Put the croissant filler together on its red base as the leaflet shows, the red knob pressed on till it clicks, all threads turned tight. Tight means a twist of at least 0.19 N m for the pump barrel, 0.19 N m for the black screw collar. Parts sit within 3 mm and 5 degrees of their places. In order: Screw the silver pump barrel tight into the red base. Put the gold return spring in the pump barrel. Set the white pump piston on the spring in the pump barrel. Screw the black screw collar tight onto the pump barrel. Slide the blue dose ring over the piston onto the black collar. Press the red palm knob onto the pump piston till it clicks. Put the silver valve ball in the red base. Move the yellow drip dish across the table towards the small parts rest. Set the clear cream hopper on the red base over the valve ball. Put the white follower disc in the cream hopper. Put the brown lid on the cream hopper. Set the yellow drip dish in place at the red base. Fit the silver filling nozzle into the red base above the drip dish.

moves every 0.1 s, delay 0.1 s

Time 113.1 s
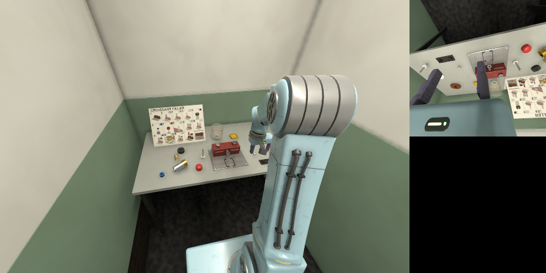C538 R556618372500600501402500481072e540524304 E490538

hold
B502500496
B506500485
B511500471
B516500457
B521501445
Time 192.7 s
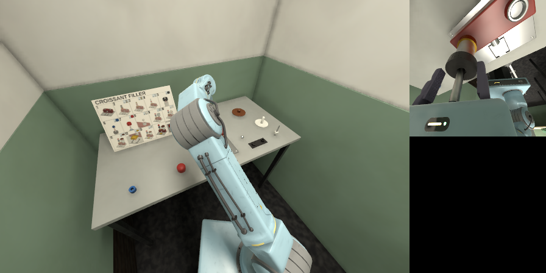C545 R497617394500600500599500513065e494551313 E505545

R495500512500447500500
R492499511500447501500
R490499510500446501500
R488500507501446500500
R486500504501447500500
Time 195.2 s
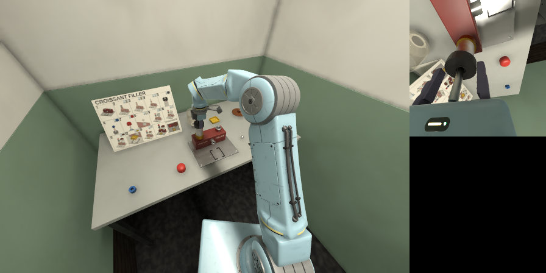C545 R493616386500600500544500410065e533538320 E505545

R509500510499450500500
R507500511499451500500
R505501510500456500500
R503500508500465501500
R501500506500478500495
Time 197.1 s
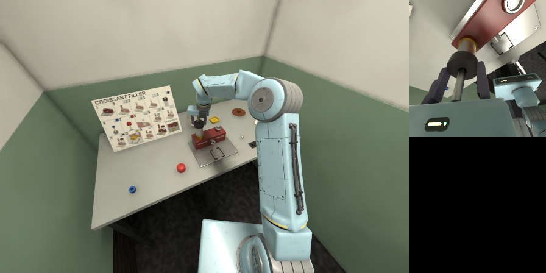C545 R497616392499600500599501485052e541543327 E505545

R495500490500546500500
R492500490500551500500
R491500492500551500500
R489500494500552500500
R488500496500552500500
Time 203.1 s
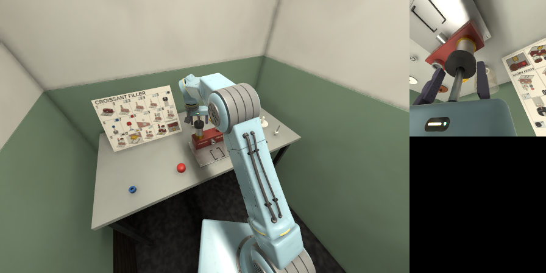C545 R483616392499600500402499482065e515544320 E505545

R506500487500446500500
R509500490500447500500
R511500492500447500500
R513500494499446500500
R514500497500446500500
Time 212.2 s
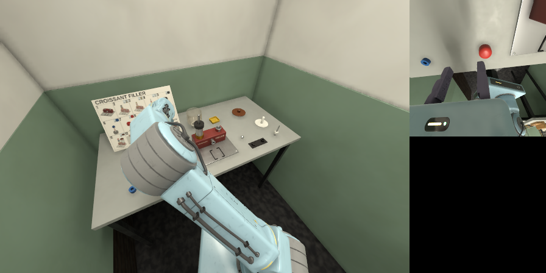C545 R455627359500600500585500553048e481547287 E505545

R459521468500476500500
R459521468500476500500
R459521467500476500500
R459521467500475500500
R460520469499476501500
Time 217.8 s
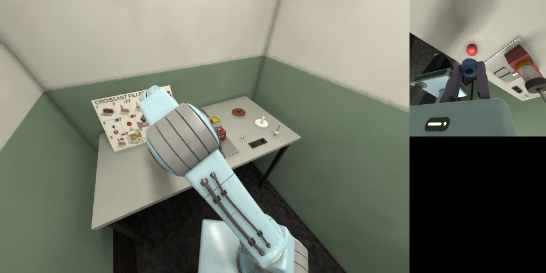C545 R455613364500600500515500599028e491541294 E505545

R536473534
R537474535500499500500
R537477534
R536483534
R534489533500499500500
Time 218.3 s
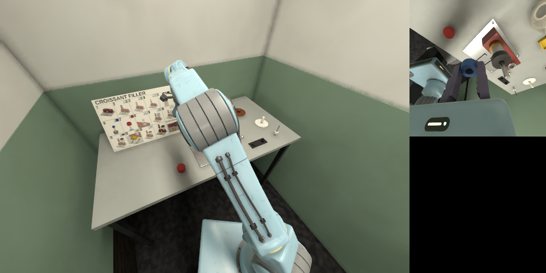C545 R475599383500600500513500599028e501540305 E505545

R529496528
R522500521
R514502514
R507501507
R502500502
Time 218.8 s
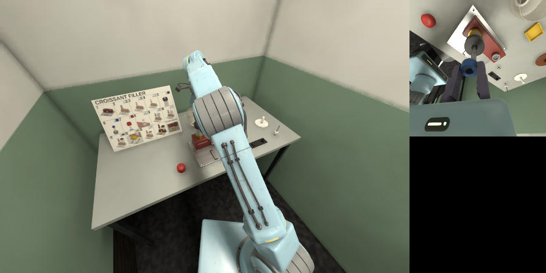C545 R489596396500600500512500599028e507545317 E505545

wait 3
R500500500
hold
hold
R500502500
R501505500
R501508499500499499500
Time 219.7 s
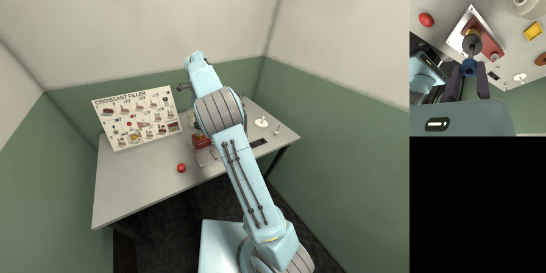C545 R490597397500600500512500599028e507545317 E505545

R501510499
R500510499
R500508500
R500504500
R500503500
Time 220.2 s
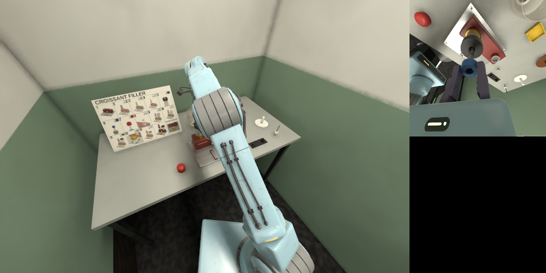C545 R490602397501600500511500599028e506545317 E505545

hold
hold
hold
R500502500
R500506500
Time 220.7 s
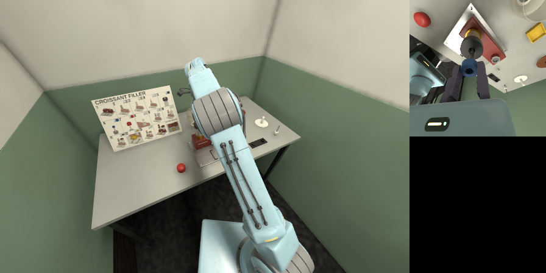C545 R490602397501600500511500599028e506545317 E505545

R500512500501501500500
R500517500
R501520500
R500520500
R500516500
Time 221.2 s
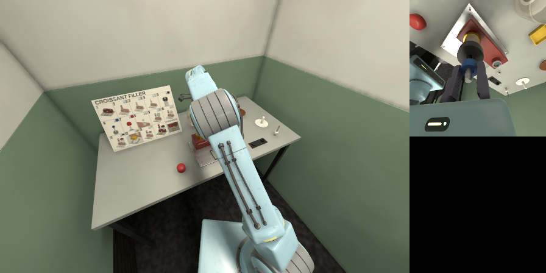C545 R491611397501600501512499599028e505546317 E505545

R500511499
R500506500
R500503500
hold
hold
R500501500
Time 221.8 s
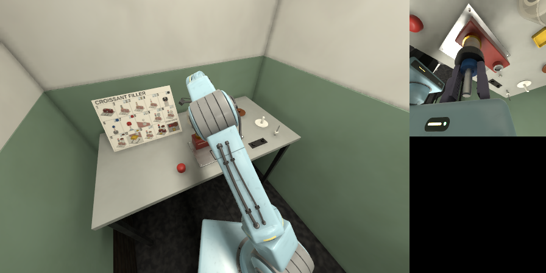C545 R490615397500600501512499599028e504547317 E505545

hold
R500502500
hold
hold
R500501500500500500511
R500501501
R501501502501500500500
R501501504
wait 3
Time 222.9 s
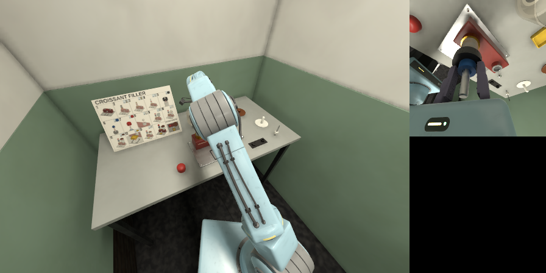C545 R491615398500600501512499599040e504548318 E505545

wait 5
R500499500
hold
R500499500
hold
hold
R500498500
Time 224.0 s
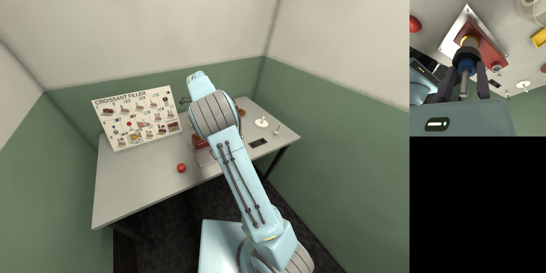C545 R491615398500600501512499599039e504548318 E505545

R500495500
R500489500
R499482500
R499474499
R498470497500501500525
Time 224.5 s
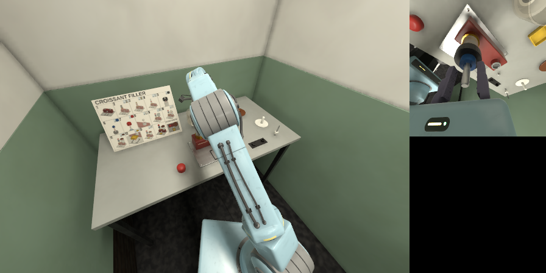C545 R491610398500600501512499599039e505547317 E505545

R494474492
R488482485500501500500
R483498478500503500500
R482514473500504500500e486492477
R482530470499504500500e484494477
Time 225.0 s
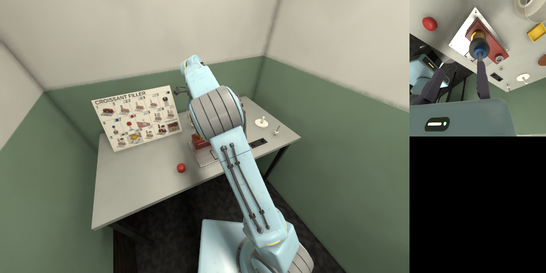C545 R487599393500600502514498599064e504542311 E505545

R483539469499504500500
R485544470500505500500
R486546470500505500500
R486546470499505500500
R486546470499505500500
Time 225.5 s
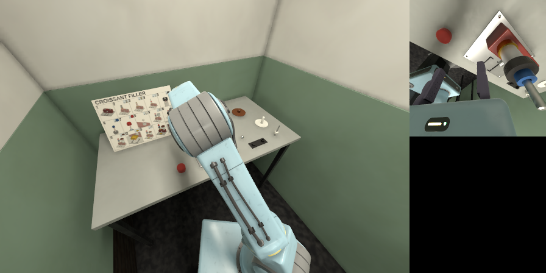C545 R477621375500600501523499597064e496540301 E505545

R486544471500505500500
R488540473500504500500
R491534478499504500500
R494525484
R496514490500501500500
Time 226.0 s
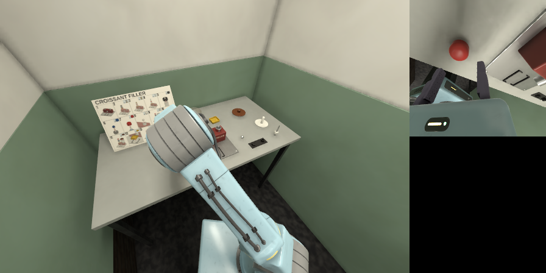C545 R471642361501600500531500595064e487545296 E505545

R498507494500501500500
hold
hold
R500500500
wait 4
R500503500
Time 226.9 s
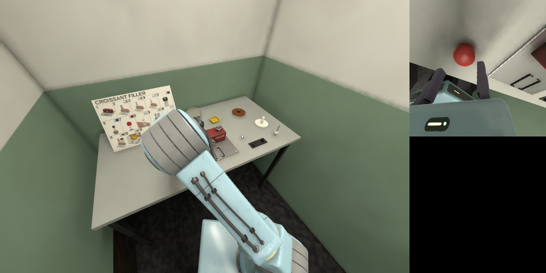C545 R470647357501600500534500594064e486546295 E505545

R499507499
R499514499500500501500
R499519499
R499520499
R499518499
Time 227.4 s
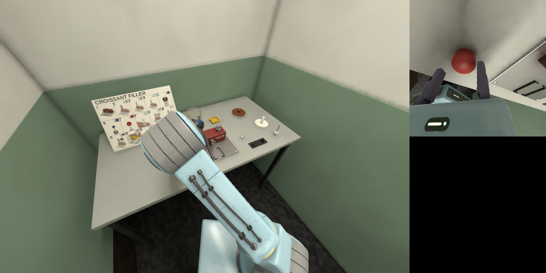C545 R469654357500600500534500594064e484548297 E505545

R500512500
R500506500500500500488
R499502498
R499501498
R499500498
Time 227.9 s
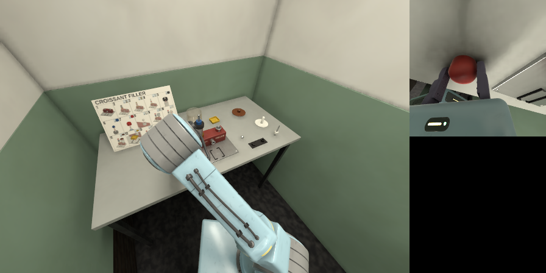C545 R469659356500600500534500594052e482551299 E505545

hold
hold
R500500500500500500460
R500500500500500500460
R500500500500500500460
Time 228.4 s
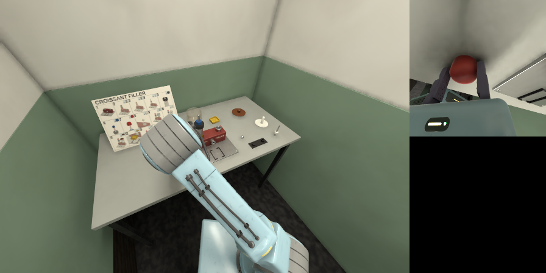C545 R469659356500600500534500594047e482551299 E505545

R500500500500499500490
R500500500500499500490
R500500500500500500490
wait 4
R500499500
R500496500
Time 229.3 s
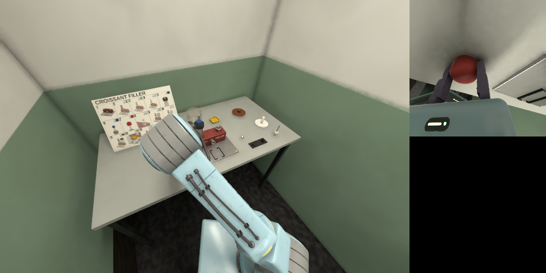C545 R469659356500600500533500594045e482551299 E505545

R500490500
R500484500
R501476501
R502470503
R505465507
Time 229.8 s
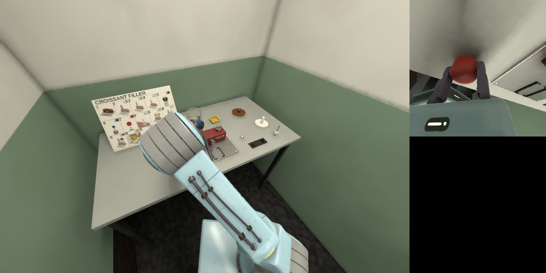C545 R469652356500600500533500594045e485547296 E505545

R508462511500501500500
R512460517
R515459522500501500500
R517458525
R518458526500501500500
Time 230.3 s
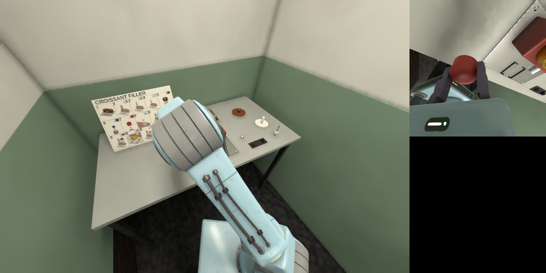C545 R474631364499600500534500594045e493540295 E505545

R518458526
R518458526500501500500
R517458527500502500500
R517462528
R516468530
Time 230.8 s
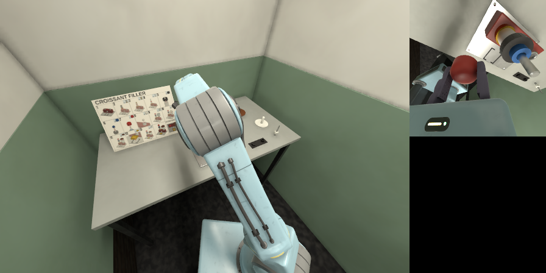C545 R482610376499600500536500593045e501537300 E505545

R515475531501501500500
R511485528
R508491523
R505497515
R502499508500500500500
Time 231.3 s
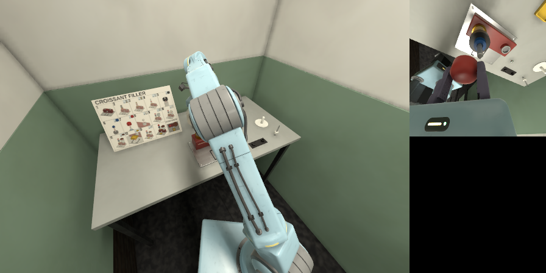C545 R490596393499600500537500593045e505542312 E505545

hold
hold
hold
hold
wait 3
R501502503
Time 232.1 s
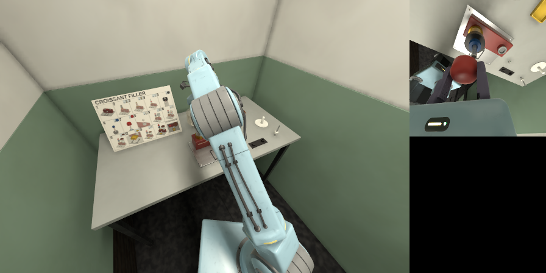C545 R491596395499600500537500593045e505544314 E505545

R501505506
R502509508
R502511508
R502511505
R501510502
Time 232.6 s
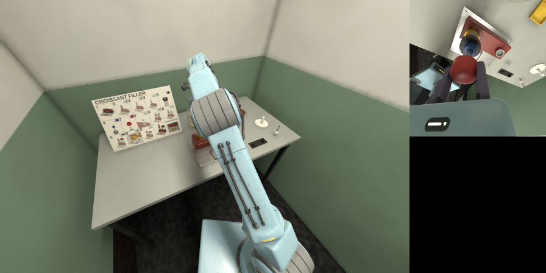C545 R492599398499600500537500593045e505546317 E505545

R500506500
R500503500
R500501500
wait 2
R500501500499501499500
R500502500
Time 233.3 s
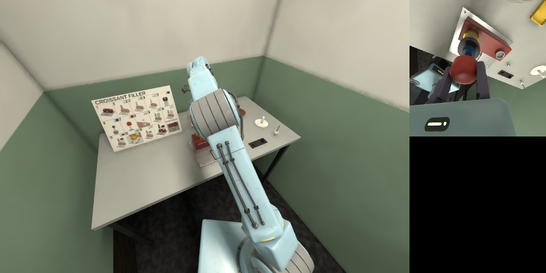C545 R492602398499600500537500593045e505547317 E505545

R500504500
R500504499
R500504500
hold
hold
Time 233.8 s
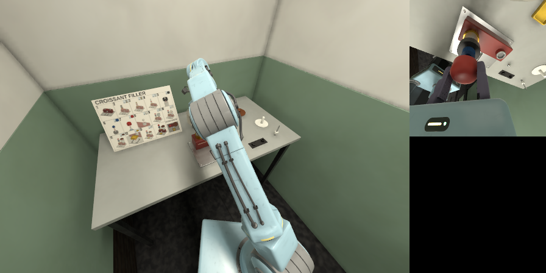C545 R492604398500600500538500592045e504547318 E505545

hold
R500503500
R500504500
R500507500
R500510500
R500513500
R500515500
R499516500
R499517500
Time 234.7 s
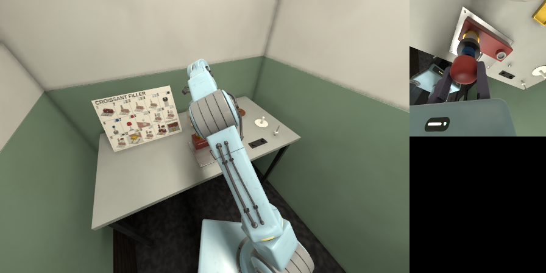C545 R492604399499600499538501592045e504548318 E505545

hold
hold
R499515501500500498500
hold
hold
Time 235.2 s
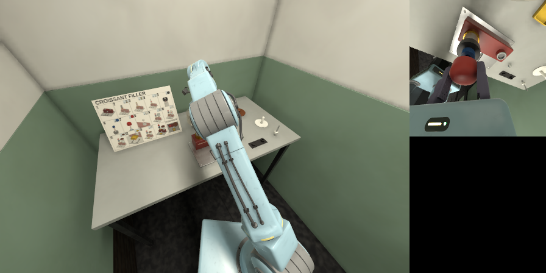C545 R492605399500600499538501592045e504548319 E505545

R500508500
R500502500500500499511
R500501500
R500500500500501500500
R500499501
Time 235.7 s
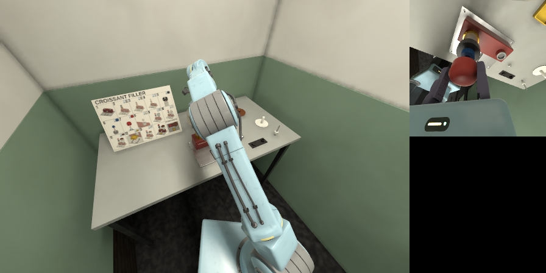C545 R492605398500600499538501592056e504548318 E505545

R501500503500500500500
R501500502
hold
hold
hold
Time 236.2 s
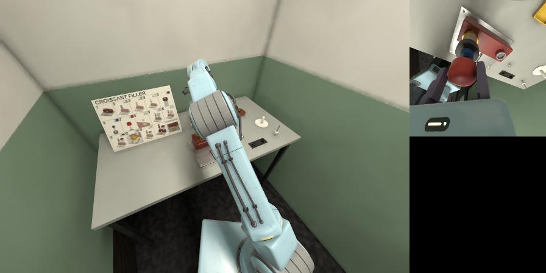C545 R492605399500600499539501592056e504548319 E505545

R500499501
R500496500
R500490500
R501485500
R505484501
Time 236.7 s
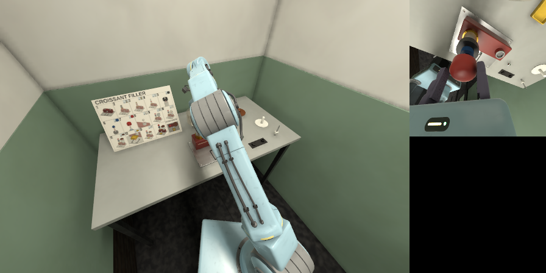C545 R492602399500600499539501592056e505548319 E505545

R510486501500500500484
R519495502
R528507503500499500500
R536519504
R542530506500499499500
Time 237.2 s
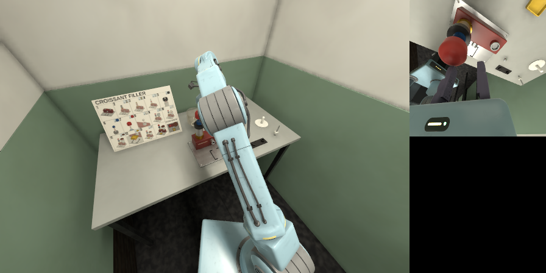C545 R500598400500600499538501592040e509546319 E505545

R543531506
R544530505501499500500
R545531505500498500500
R544530505
R544532506500499500500
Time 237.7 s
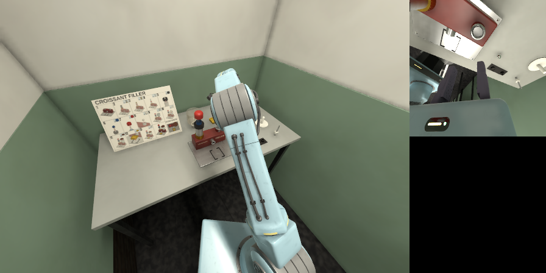C545 R526616403501600499536501593040e516546324 E505545

R543533506
R541534508501499500500
R539534510
R536534512500499500500e515521522
R533533512500499500500
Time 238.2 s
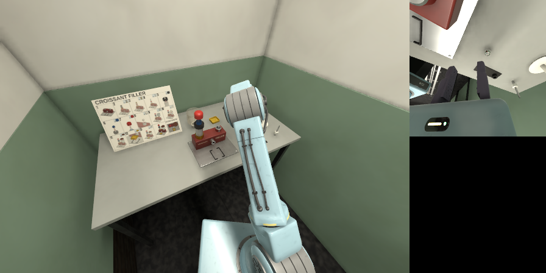C545 R546633407500600500534500594040e526553333 E505545

R526528510
R520521507500499500500
R512512506
R506506503
hold
